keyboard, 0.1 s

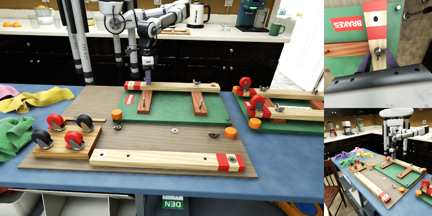R -59 375 838, 0 100 0, -12 0 99, 40. Base. Camera 1263, 1 54 84, 100 -2 0

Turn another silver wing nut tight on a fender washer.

> d1 r5 s4
